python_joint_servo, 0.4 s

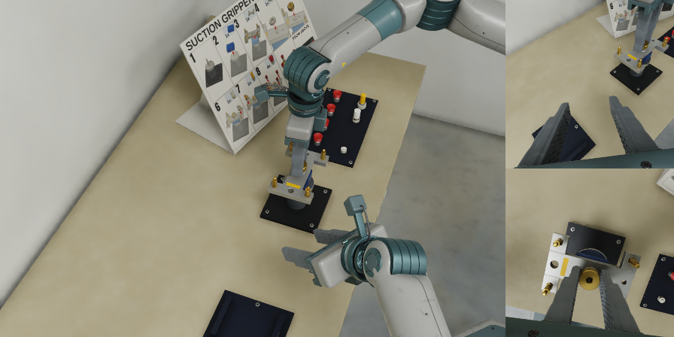R joints 100 11 -98 76 -79 86 57, 672 2 997, 0 0 -100, 12 -99 0, 29. L joints 109 73 -98 132 -102 51 31, 581 264 1093, 60 -42 -68, -57 -82 0, 58. Torso joints 683. Base. Camera 428 942 2062, 23 -63 -75, -94 -35 1
right.servo_j([1.751, 0.193, -1.708, 1.328, -1.378, 1.509, 1.001])
right.gripper.move(0.029)
left.servo_j([1.898, 1.274, -1.713, 2.299, -1.778, 0.894, 0.539])
left.gripper.move(0.058)
torso.move(0.683)
base.move(0.000, 0.000, 0.000)

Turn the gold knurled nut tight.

right.servo_j([1.799, 0.190, -1.790, 1.335, -1.315, 1.453, 1.976])
right.gripper.move(0.000)
left.servo_j([1.899, 1.273, -1.713, 2.298, -1.776, 0.895, 0.539])
